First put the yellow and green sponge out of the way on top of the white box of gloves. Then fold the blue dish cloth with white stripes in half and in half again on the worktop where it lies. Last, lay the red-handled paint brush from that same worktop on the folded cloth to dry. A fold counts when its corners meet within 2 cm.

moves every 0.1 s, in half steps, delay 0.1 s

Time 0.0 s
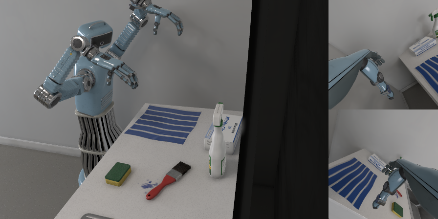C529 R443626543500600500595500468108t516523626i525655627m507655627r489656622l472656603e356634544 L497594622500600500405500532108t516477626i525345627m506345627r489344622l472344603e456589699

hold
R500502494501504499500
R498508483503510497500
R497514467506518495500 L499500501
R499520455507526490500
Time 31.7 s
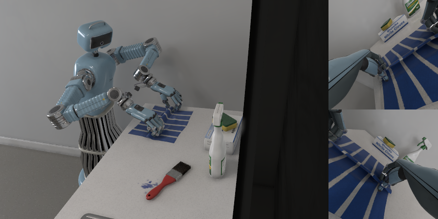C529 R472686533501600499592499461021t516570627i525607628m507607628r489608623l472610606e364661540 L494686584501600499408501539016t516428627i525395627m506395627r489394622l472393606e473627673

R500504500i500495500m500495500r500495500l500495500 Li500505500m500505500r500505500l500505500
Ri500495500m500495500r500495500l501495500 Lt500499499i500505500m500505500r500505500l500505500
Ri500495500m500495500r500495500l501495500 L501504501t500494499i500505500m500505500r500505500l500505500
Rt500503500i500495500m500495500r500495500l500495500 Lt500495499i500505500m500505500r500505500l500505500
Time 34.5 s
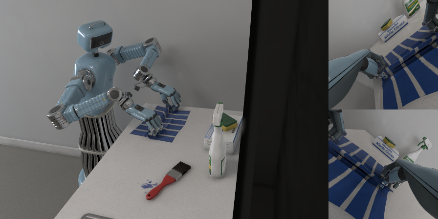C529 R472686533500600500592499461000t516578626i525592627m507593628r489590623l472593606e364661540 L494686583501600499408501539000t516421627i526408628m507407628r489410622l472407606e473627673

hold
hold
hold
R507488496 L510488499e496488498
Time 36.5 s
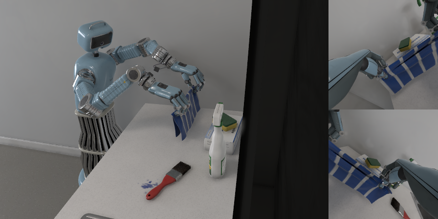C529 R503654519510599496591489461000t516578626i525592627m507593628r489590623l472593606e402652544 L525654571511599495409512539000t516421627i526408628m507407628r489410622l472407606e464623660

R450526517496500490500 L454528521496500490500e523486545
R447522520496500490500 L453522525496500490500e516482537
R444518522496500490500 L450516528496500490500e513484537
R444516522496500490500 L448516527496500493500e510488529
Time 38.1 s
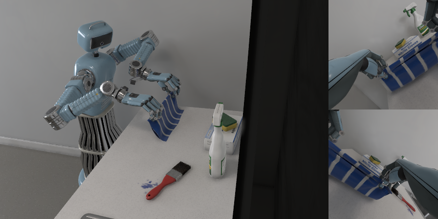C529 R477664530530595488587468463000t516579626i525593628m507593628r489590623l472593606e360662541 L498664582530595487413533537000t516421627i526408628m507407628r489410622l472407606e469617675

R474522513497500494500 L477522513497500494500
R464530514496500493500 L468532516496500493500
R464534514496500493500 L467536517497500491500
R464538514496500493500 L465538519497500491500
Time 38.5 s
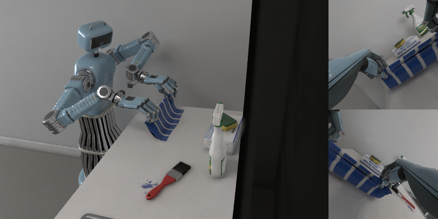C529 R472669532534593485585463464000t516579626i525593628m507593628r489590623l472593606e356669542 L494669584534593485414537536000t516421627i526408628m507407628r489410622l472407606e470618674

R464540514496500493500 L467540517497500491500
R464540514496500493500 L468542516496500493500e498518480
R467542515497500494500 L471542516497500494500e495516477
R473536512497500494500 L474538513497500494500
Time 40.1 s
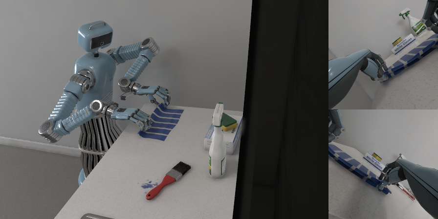C529 R461683536541589482582455465024t516569627i525610628m506608627r489607623l472611608e342689553 L484683589542589482418545535021t516429627i526390628m506393628r489392623l472391608e469626667

Lt500502501m500497500l500495499
Lt500501500
Rt500498499
Rt501501498 Lt501499497
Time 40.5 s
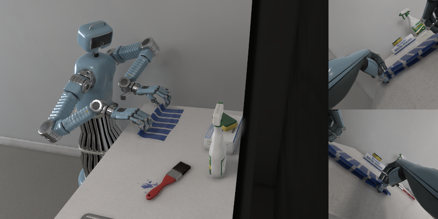C529 R461683537541589482582455465030t516566628i525612628m507612628r489612623l472615607e342688553 L484683589542589482418545535030t516435628i524388627m506388627r489387622l472385606e469625667

Lt500499499
Rt500500499
hold
hold
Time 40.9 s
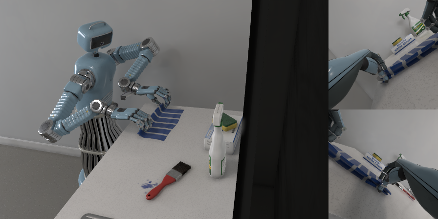C529 R461683537541589482582455465029t516566626i525612628m507612628r489612623l472615607e342688553 L484683589542589482418545535029t516433626i524388627m506388627r489387622l472385606e469626667

hold
R497498503 L499498501
R484492507 L486492508
R471482513 L471482513
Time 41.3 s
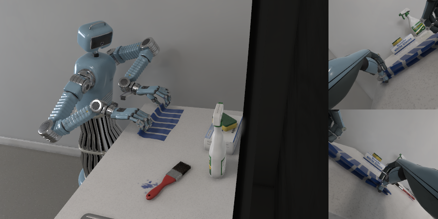C529 R461682537541589482582455465029t516566626i525612628m507612628r489612623l472615607e341688553 L483683589542589482418545535029t516433626i524388627m506388627r489387622l472385606e469626667

R464470517501500501500 L463470516501500501500
R464456514504500507500e475452491 L466456516504500507500
R477436508507500516500 L477436511507500516500
R491422505508500523500 L491422505509500521500e496446539
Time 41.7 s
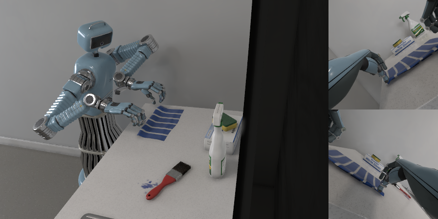C529 R453675540538591484583459464029t516566626i525612628m507612628r489612623l472615607e336683553 L476675592538591483416542536029t516433626i524388627m506388627r489387622l472385606e468621668

R498430504508500520500 L499430501509500519500e495456532
R500448503505500514500 L499448501505500514500e494468522
R499470501503500509500 L497472500503500509500e500486514
Le500494506
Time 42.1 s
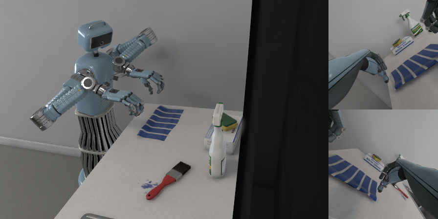C529 R452662540526596489588472462029t516566626i525612628m507612628r489613623l472615607e341665546 L474662593526596488412529538029t516433626i524388627m506388627r489387622l472385606e467612675

L501500501
hold
Rt500494501i500505500m500506500r500506500l501505500 Lt500506501i500494501m500494500r500494500l500494500
R503502500t500482502i500517500m500517500r500516500l501515499 L503502500t500518501i500482500m500483500r500484501l500484500
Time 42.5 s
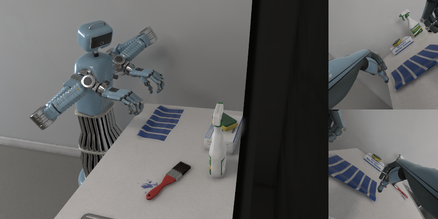C529 R452661541525596489588472462029t516566626i525612628m507612628r489613623l472616607e342663546 L474661593526596489412528538029t516434626i524388627m506388627r489387622l472385606e467611676

R506504497501500501500t501476501i500528500m500528500r500527500l500528499 L506504497501500501500t501524501i500472500m500472500r500478500l500471500
R509504497t500473502i500532500m500524501r500525500l499535496 L507506496503500503500t500527502i500470500m500475501r500473501l500466497
R509506497501498501500t500477499m500521499r500518499l500522499 L509506497501500504500t500523500m500478499r500478499l500477497
R510506496501498504500t500484498m500513499r500512499l500511496 L509506497i500487499m500485499l500489495
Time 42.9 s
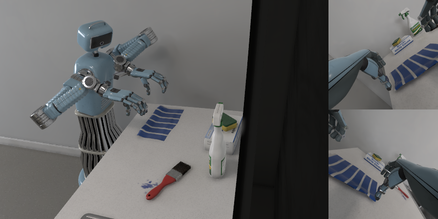C529 R454662540524596490589473462085t516540629i525644628m507640629r489641623l471652605e342663545 L476663592524597490411526538085t516459629i525356628m507359628r489360624l472348605e468612676

R513508496501500504500t500490497r500508499l501498502 L510508496501498504500t500514497i500493499m500490499r500490499l501500500
R514508495501500504500l500499501 L511510495503498506500
R514512495503500506500 L513512493503500506500l500501501
R516512493503500506500r500501500 L516512493503500506500
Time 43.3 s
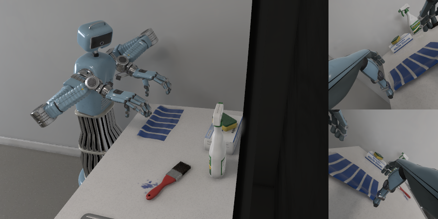C529 R456664539521597491590477462105t516528628i525650628m507650627r489650622l472654605e344660544 L478664591521597491410523538108t516476627i525347627m507347627r489347623l472345604e468614675

R519514493503500506500 L519514493503500506500
R520514492503500509500t500500499 L519516491501500507500
R521514491503500509500 L520516489503500509500
R523516492504500507500 L521516491503500509500t500500499
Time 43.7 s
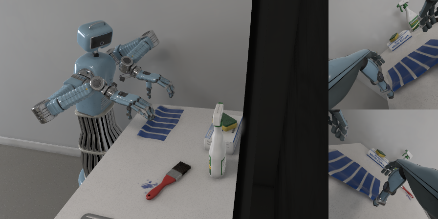C529 R460668537515599493591484462106t516528626i525650628m507650627r489651622l472653605e347654543 L482668589515599493409517538108t516476627i525347627m507347627r489346623l472345604e470616675

R523516492504498507500t500499500 L521516491503500509500
R523516492503498509500 L520516492504498507500
R523516492501500507500 L519516491503498506500t500501500
R520514492503500506500 L519514491501500507500
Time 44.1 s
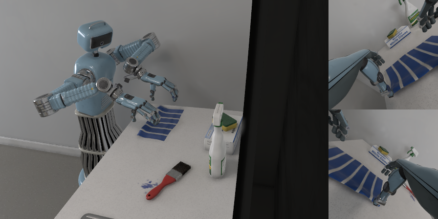C529 R465672535508600496592491463105t516528626i525650628m507650627r489651622l472653605e351646543 L486672587509600497408510538108t516474626i525347627m507347627r489346623l472345604e471619675

R519514493503500506500 L517514492501500507500
R517512495503500506500 L514512495503500506500
R514510495501500504500 L513510493503500506500
R511508495501500504500 L511508495
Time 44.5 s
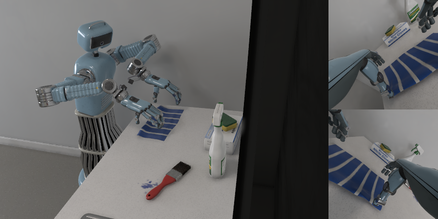C529 R469675534504600498593496462106t516528626i525650628m507650627r489651622l472653605e356635544 L489675585504600498408504538108t516475626i525347627m507347627r489346623l472345604e472622674

R511508495503500503500 L510508496500500503500e500498494
R510506496501500501500 L509508497501500504500e499500496
R507504496501500501500e515464513 L507506496
R507502499e515462513 L506502497501500501500
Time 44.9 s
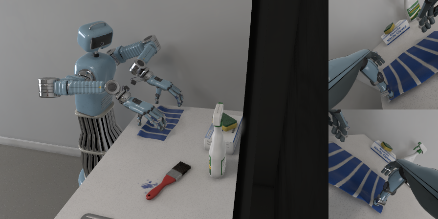C529 R471677533501600500593499462106t516528626i525650628m507650627r489651622l472653605e359626546 L492677584501600500407501538108t516475626i525347627m507347627r489346623l472345604e472623673

R506500500500500503500e512472510 L504500499
Re508492503
R501502499500500500500
hold
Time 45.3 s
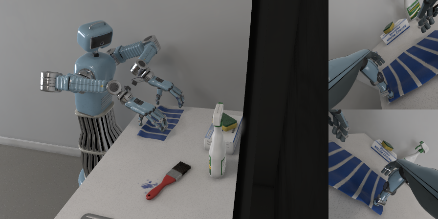C529 R472677532499600500593501463106t516528626i525650628m507650627r489651622l472653605e362620548 L492678583500600500407500538108t516475626i525347627m507347627r489346623l472345604e471623673

hold
hold
hold
R500512500 L501512501
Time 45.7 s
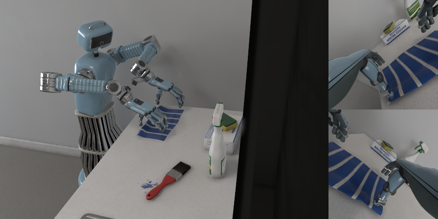C529 R472677532500600500593500463106t516528626i525650628m507650627r489651622l472653605e362620548 L492677583500600500407500538108t516475626i525347627m507347627r489346623l472345604e471623673

R503526500 L503526500
R503532500 L503532500
R503528500 L503528500
R501524501 L500524500
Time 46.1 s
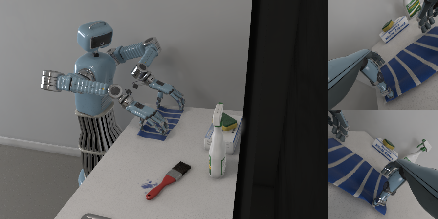C529 R473683532500600500593500463106t516528626i525650628m507650627r489651622l472653605e364619549 L493683583500600500407500538108t516475626i525347627m507347627r489346623l472345604e472626672

R499518501 L499520501
R499510501 L499510501
hold
L500504500
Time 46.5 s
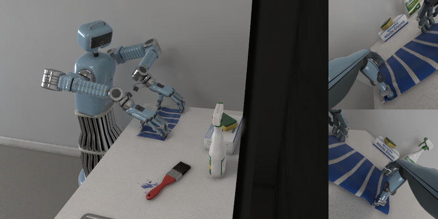C529 R473686532500600500593500463106t516528626i525650628m507651627r489651622l472653605e365618549 L493686583501600500407501538108t516475626i525347627m507347627r489346623l472345604e473628672

hold
Rt500502501i500496499m500495500r500495500l501497501 Lt500494500i500506500m500505500r500505500l501503502
R497504503500498500500t500504502l501496501 L497502503500498500500t500493502r500510500l501508502
R496504504500496500500t500505500i500496500m500495500r500495500l500495500 L496502504i500505500m500505500r500505500l500507502
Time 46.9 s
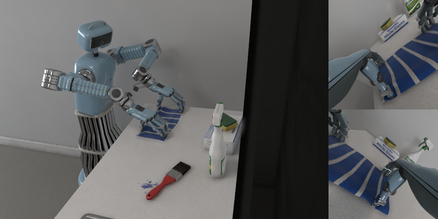C529 R473686532500600500593500463103t516528627i525648627m507649627r489649622l473651607e365618549 L493686583500600500407500538107t516473626i525350627m507349627r489349623l473347605e473628672

R494504503500496500500t500503500i500498500m500497500 L496504504500498500500i500505500m500506500r500505500
R494504503500496500500t500504501i500498500m500499500r500494500l500495499 L496504504500496500500t500497500m500505500
Rt500507502i499495501m500498500l500496500 L493506504t500495500i500502500m500501500r500505500l500503500
Rt500511503i499492502m500496501l500496500 L493506504499498499500t500491500i500505502m500502501r500504500l500504500
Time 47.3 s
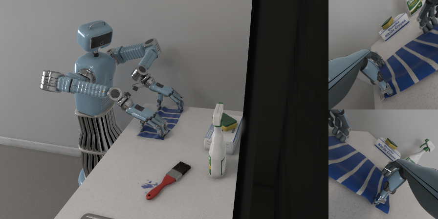C529 R472685533500600500594500466096t516532629i525644627m507645627r489643622l473645606e364620549 L492685584500600500406500535096t516468628i525356627m507355627r489356623l472353607e473628672

R496506498t501500498i500501500m500499500r500504500l500504500 L496506504500498500500t500487500i500508502m500504501
Rt501500498m500501500 L497506503501498499500r500502500
Rt501497497r500504500 L499506501t500494500l500501499
Rt501499497 Lt500499500i500502500r500502500l500502499
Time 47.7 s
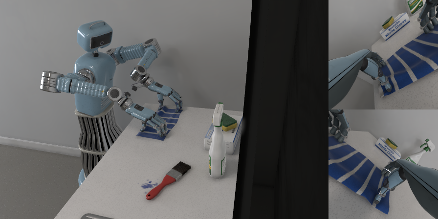C529 R472685533499600500594501466092t516535627i525643628m507644627r489645622l472648606e363620548 L491685584500600500406500534080t516457628i525362629m506359628r489360623l472357607e472628671

Lt500498500i500503500m500504500r500506500l500506500
Rt500498498 Lt500499500m500503500
Rt500496498 Lt500501499i500501499
Rt500494497 Lr500503500l500502500
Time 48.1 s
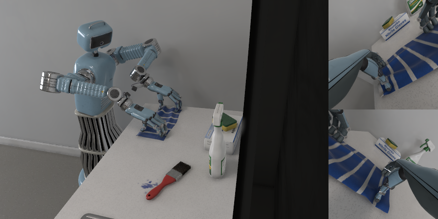C529 R471685533500600500594500466090t517538627i525644627m507644627r489645622l473648606e363620548 L491685585500600500406500534077t516457628i525364628m506362628r489365622l472363606e472628671

Rt499494497
R500500500500500500500t499493497 L500500500t500499501i500501500m500502500r500503500l500502500
Rt499492497 Lt500499500
hold
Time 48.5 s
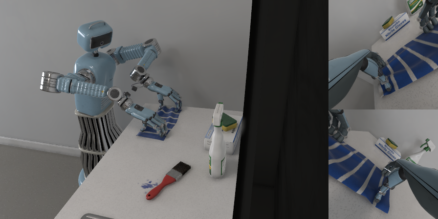C529 R471685533499600500594501466091t517537627i525644627m507644627r489645622l473648606e363620548 L491685584500600500406500534077t516457628i525365628m506362628r489368622l472365607e472628671

Rt499492497
Rm499500501 Ll500501500
R500500500 Lt500499500i500501500m500501500r500501500
L499504501t500502501i500498500m500499500r500498500l500498501
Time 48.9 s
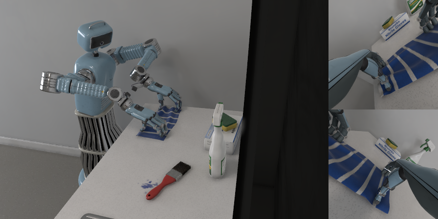C529 R471685533499600500594500466095t516533626i525644627m506644627r489645622l473648606e363620548 L491685584500600500406500534076t516457628i524365628m506363628r489369622l472366607e472628671

Rt500496498 L497506503500498500500t500509502i500492500m500493500r500490501l500487501
Rt500499500 L494508503t500514500i500486500m500488500r500487499l499481498
Rt500501500 L491510503t501511499i500487500m500488500r500484499l500485498
L491510503t500515495m500493499r500489499l501496500
